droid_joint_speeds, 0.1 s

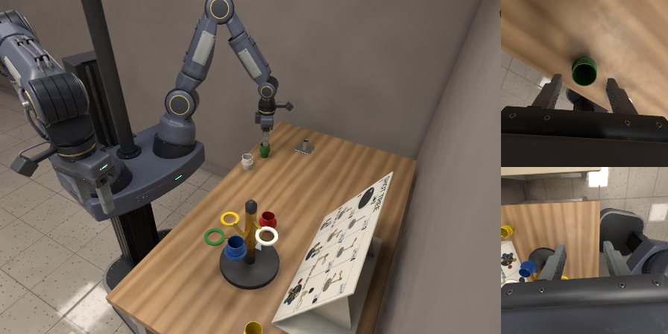R joints -48 13 -56 83 -9 87 68, 422 -298 359, -1 0 -100, -97 -26 0, 54. L joints 39 11 -8 122 -22 35 12, 263 444 90, -1 0 -100, 67 -74 -1, 64. Torso joints 581. Base. Camera 956 -454 816, -51 60 -61, 75 66 2

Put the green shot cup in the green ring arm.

[0.00, 0.00, 0.00, 0.00, 0.00, 0.00, 0.00, 0.51, 0.02, 0.11, -0.02, -0.01, -0.01, -0.10, 0.00, 0.41, 0.000, 0.000, 0.000, 0.00]
